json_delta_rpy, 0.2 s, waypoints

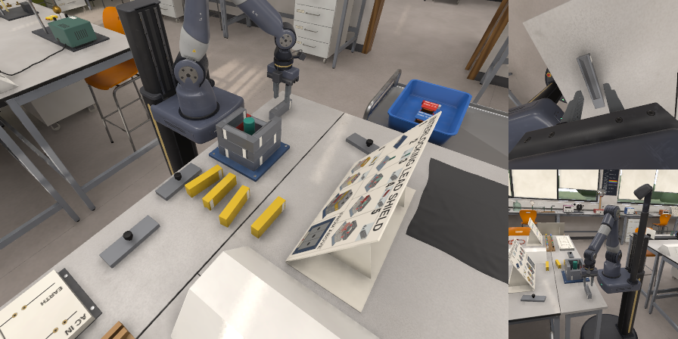R 319 201 78, 0 -1 -100, 100 -3 0, 40. Base. Camera 820 -595 644, -44 54 -72, 79 61 -3

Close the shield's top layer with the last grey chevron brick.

{"arm": {"position": {"x": -0.1, "y": -0.7, "z": -0.9}, "rotation": {"roll": -0.1, "pitch": 0.0, "yaw": 0.1}}, "base": {"forward": 0.1, "left": 0.0, "turn_left": 0.0}}
